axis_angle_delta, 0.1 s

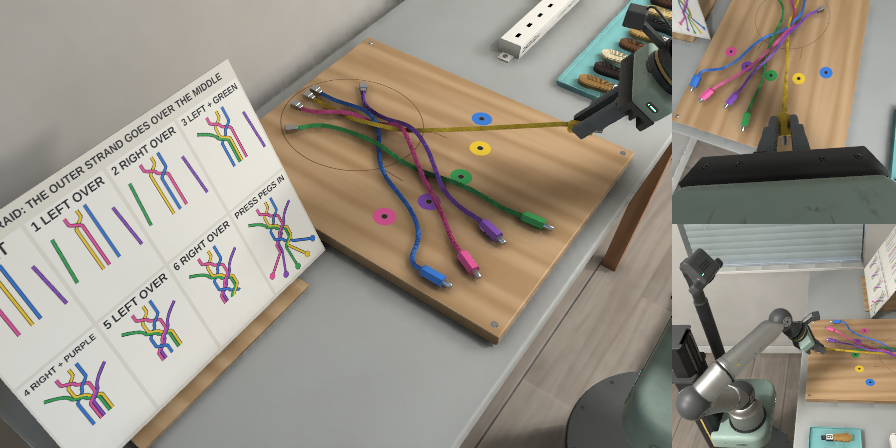R 369 69 120, 56 21 -80, 34 -94 -1, 17. Camera 184 870 751, 41 -52 -75, -79 -61 0

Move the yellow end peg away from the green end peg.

position: 1.4 -4.5 2.1; rotation: -0.09 0.11 0.99 5.4; gripper: 0.0
